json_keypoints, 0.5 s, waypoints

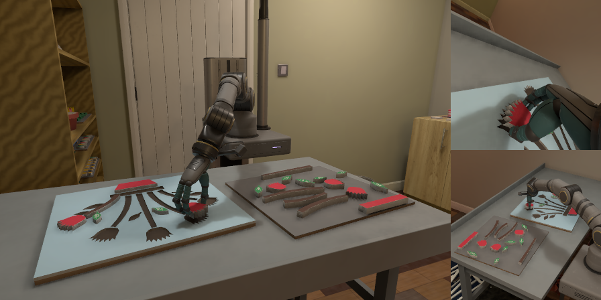R 616 -347 44, -1 0 -100, 53 -85 0, 41, tips 13 12 105, 18 66 105, 3 67 105. Base. Camera 1215 -472 329, -92 31 -24, 33 95 -2
{"arm": {"points": [617.2, -346.5, 164.0, 600.3, -320.6, 44.1, 632.6, -372.9, 43.9], "thumb": [12.7, 12.3, 104.6], "index": [18.2, 65.8, 105.3], "middle": [3.2, 66.9, 105.0]}, "base": [0.0, 0.0, 0.000]}

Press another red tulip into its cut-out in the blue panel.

{"arm": {"points": [618.5, -346.4, 154.6, 602.4, -321.7, 34.7, 633.1, -371.5, 34.6], "thumb": [13.3, 14.5, 104.5], "index": [18.1, 64.0, 105.1], "middle": [3.2, 67.6, 104.9]}, "base": [0.1, 0.0, 0.000]}
